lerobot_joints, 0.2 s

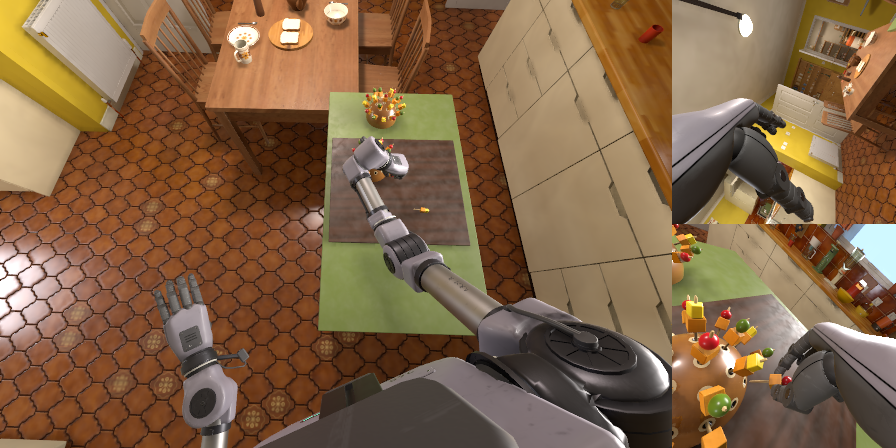R joints 30 -2 56 -41 -90 96, 555 -371 96, -1 -5 -100, -7 -100 5, 3, tips 16 34 123, 21 58 125, 5 45 62, -12 43 55, -28 40 51. L joints -49 23 130 -83 -24 71, 331 315 261, 68 42 -61, -73 29 -62, 96, tips 15 12 123, 26 -105 124, 5 -106 125, -16 -106 122, -40 -102 103. Torso joints 636. Base. Camera 209 -18 840, 29 -11 -95, -35 -94 0
{"right_j1.pos": 30.2, "right_j2.pos": -1.6, "right_j3.pos": 56.0, "right_j4.pos": -41.1, "right_j5.pos": -90.5, "right_j6.pos": 96.1, "right_grip.pos": 3, "right_thumb_x.pos": 15.9, "right_thumb_y.pos": 33.6, "right_thumb_z.pos": 123.4, "right_index_x.pos": 21.4, "right_index_y.pos": 57.8, "right_index_z.pos": 124.9, "right_middle_x.pos": 5.0, "right_middle_y.pos": 44.7, "right_middle_z.pos": 62.4, "right_ring_x.pos": -11.8, "right_ring_y.pos": 42.8, "right_ring_z.pos": 55.5, "right_little_x.pos": -27.8, "right_little_y.pos": 40.2, "right_little_z.pos": 50.5, "left_j1.pos": -48.6, "left_j2.pos": 22.6, "left_j3.pos": 130.0, "left_j4.pos": -83.0, "left_j5.pos": -23.9, "left_j6.pos": 71.4, "left_grip.pos": 100, "left_thumb_x.pos": 15.0, "left_thumb_y.pos": 12.0, "left_thumb_z.pos": 123.1, "left_index_x.pos": 25.9, "left_index_y.pos": -105.4, "left_index_z.pos": 124.4, "left_middle_x.pos": 5.0, "left_middle_y.pos": -106.2, "left_middle_z.pos": 125.3, "left_ring_x.pos": -16.1, "left_ring_y.pos": -106.3, "left_ring_z.pos": 121.7, "left_little_x.pos": -39.7, "left_little_y.pos": -102.0, "left_little_z.pos": 103.2, "t1.pos": 635.9, "forward.pos": 0.0, "left.pos": 0.0, "turn_left.pos": 0.0}

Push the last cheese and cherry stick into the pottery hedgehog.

{"right_j1.pos": 30.2, "right_j2.pos": -1.4, "right_j3.pos": 56.3, "right_j4.pos": -40.3, "right_j5.pos": -89.9, "right_j6.pos": 95.4, "right_grip.pos": 0, "right_thumb_x.pos": 18.3, "right_thumb_y.pos": 44.0, "right_thumb_z.pos": 120.1, "right_index_x.pos": 20.3, "right_index_y.pos": 47.1, "right_index_z.pos": 120.7, "right_middle_x.pos": 5.0, "right_middle_y.pos": 44.7, "right_middle_z.pos": 62.8, "right_ring_x.pos": -11.6, "right_ring_y.pos": 42.3, "right_ring_z.pos": 55.5, "right_little_x.pos": -27.4, "right_little_y.pos": 39.7, "right_little_z.pos": 50.8, "left_j1.pos": -48.6, "left_j2.pos": 22.5, "left_j3.pos": 130.0, "left_j4.pos": -83.0, "left_j5.pos": -23.9, "left_j6.pos": 71.4, "left_grip.pos": 100, "left_thumb_x.pos": 15.0, "left_thumb_y.pos": 11.9, "left_thumb_z.pos": 123.1, "left_index_x.pos": 25.9, "left_index_y.pos": -105.4, "left_index_z.pos": 124.4, "left_middle_x.pos": 5.0, "left_middle_y.pos": -106.2, "left_middle_z.pos": 125.3, "left_ring_x.pos": -16.1, "left_ring_y.pos": -106.3, "left_ring_z.pos": 121.7, "left_little_x.pos": -39.7, "left_little_y.pos": -102.0, "left_little_z.pos": 103.2, "t1.pos": 635.9, "forward.pos": -0.1, "left.pos": -0.1, "turn_left.pos": 0.0}
